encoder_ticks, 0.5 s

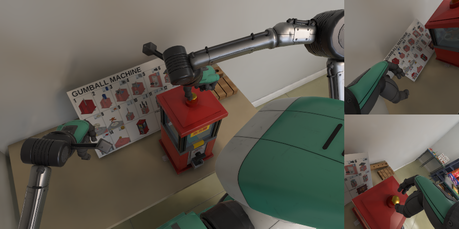R joints 153 10 -111 98 118 -109 141, 412 -33 375, 1 -1 -100, 34 -94 1, 32, tips 13 22 124, 25 69 125, 6 71 125, -10 42 57, -22 40 52. L joints 112 92 -78 125 98 -73 10, 430 299 314, 1 0 -100, -90 43 -1, 39, tips 14 -20 124, 24 -74 126, 7 -74 126, -10 -40 66, -21 -39 59. Torso joints 206. Base. Camera 58 255 925, 48 -29 -83, -50 -86 1
3786,2163,788,3160,3391,808,3653,32,13,22,124,25,69,125,6,71,125,-10,42,57,-22,40,52,3327,3093,1157,3475,3158,1217,2163,39,14,-20,124,24,-74,126,7,-74,126,-10,-40,66,-21,-39,59,206,0,0,2048

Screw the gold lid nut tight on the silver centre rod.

3870,2432,814,3353,3281,831,3379,37,15,21,125,24,73,125,6,73,125,-10,39,64,-21,39,57,3329,3093,1158,3475,3159,1215,2162,38,14,-20,124,24,-74,126,7,-74,126,-10,-40,66,-21,-39,59,205,0,0,2048
